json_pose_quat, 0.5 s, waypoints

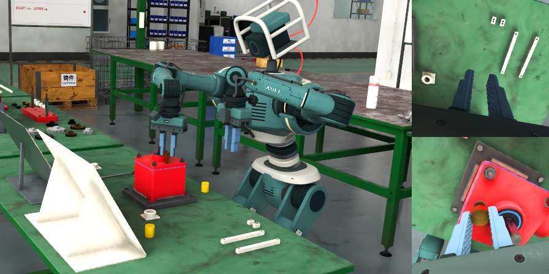R 487 44 174, 1 0 -100, 61 -80 1, 24. L 430 307 250, 0 -1 -100, 1 100 -1, 20. Base. Camera 1423 1582 654, -56 -80 -23, -82 56 6
{"right": {"position": [0.487, 0.044, 0.174], "rotation": [0.002, 0.948, 0.320, 0.006], "gripper": 0.024}, "left": {"position": [0.430, 0.307, 0.250], "rotation": [0.002, 0.006, 1.000, -0.004], "gripper": 0.020}, "base": [0.000, 0.000, 0.000]}

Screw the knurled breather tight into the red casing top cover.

{"right": {"position": [0.488, 0.044, 0.174], "rotation": [-0.004, 0.965, -0.261, 0.007], "gripper": 0.018}, "left": {"position": [0.430, 0.306, 0.250]}}
